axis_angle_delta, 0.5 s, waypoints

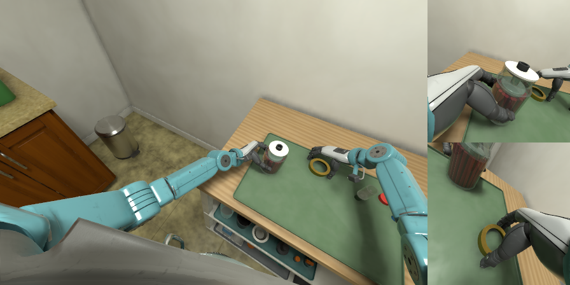R 563 -307 22, 0 0 -100, 76 65 0, 85, tips 16 -3 125, 24 97 126, 6 97 125. L 518 -96 61, 1 -87 -50, -100 -1 0, 72, tips 15 -5 125, 21 -94 128, 4 -90 126. Base. Camera 109 19 641, 59 15 -79, 25 -97 0

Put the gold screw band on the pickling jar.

right position: 0.0 0.0 -0.4; rotation: -0.50 -0.75 -0.44 0.1; gripper: 7.4; thumb: -0.1 0.5 -0.1; index: 0.0 -0.6 0.0; middle: 0.0 -0.7 0.0
left position: 0.0 0.0 0.0; rotation: 0.51 -0.85 0.15 0.1; gripper: 5.7; thumb: 0.2 -3.0 -0.3; index: 0.1 0.8 0.1; middle: 0.0 0.8 -0.1
base: 0.0 0.0 0.0
